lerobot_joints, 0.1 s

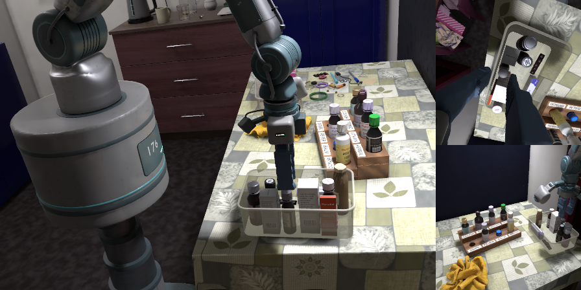R joints 17 44 113 1 23 -17, 507 -141 140, 0 1 -100, 0 100 1, 34. Torso joints 266. Base. Camera 582 -922 625, -23 86 -45, 97 19 -15
{"j1.pos": 16.6, "j2.pos": 43.7, "j3.pos": 112.9, "j4.pos": 0.8, "j5.pos": 23.2, "j6.pos": -17.4, "grip.pos": 38, "t1.pos": 266.2, "forward.pos": 0.0, "left.pos": 0.0, "turn_left.pos": 0.0}

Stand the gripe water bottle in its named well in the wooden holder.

{"j1.pos": 16.3, "j2.pos": 43.7, "j3.pos": 113.0, "j4.pos": 0.7, "j5.pos": 23.1, "j6.pos": -17.1, "grip.pos": 38, "t1.pos": 266.2, "forward.pos": 0.0, "left.pos": 0.1, "turn_left.pos": 0.0}
